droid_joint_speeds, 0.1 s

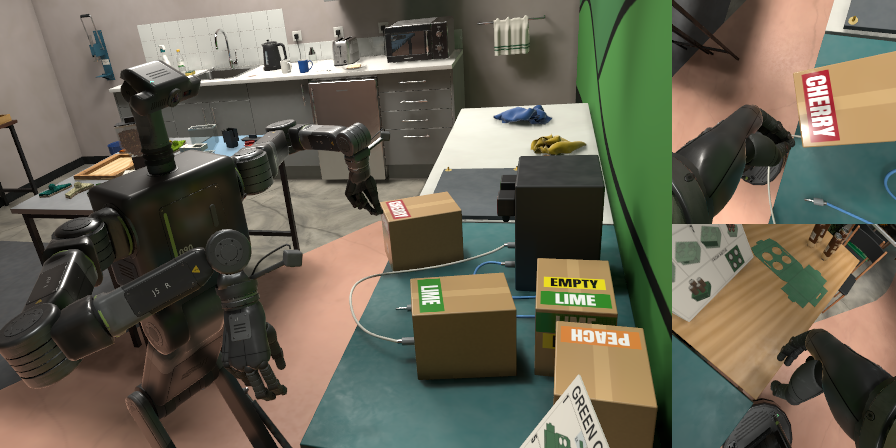R joints 87 41 -75 105 69 -104 118, 484 -175 256, -2 35 -94, 56 -78 -30, 32, tips 15 23 124, 24 71 125, 7 70 125, -10 40 66, -21 39 59. L joints 95 124 -89 134 -97 101 -8, 165 514 204, 53 -4 -85, 80 -32 51, 0, tips 16 -49 122, 24 -51 125, 5 -45 122, -10 -40 61, -21 -40 55. Torso joints 371. Base. Camera 1105 -634 857, -63 65 -42, 75 64 -13

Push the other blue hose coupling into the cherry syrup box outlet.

[-0.12, 0.01, -0.06, 0.02, -0.10, 0.10, 0.03, 0.67, 0.000, 0.000, 0.000, 0.000, 0.000, 0.000, 0.000, 0.000, 0.000, 0.000, 0.000, 0.000, 0.000, 0.000, 0.000, -0.06, 0.53, -0.75, 0.08, -0.84, -0.49, -0.30, 0.99, -0.005, 0.026, 0.027, 0.006, -0.013, 0.013, 0.005, -0.017, 0.023, 0.000, 0.000, 0.000, 0.000, 0.000, 0.000, 0.063, 0.000, 0.000, 0.00]
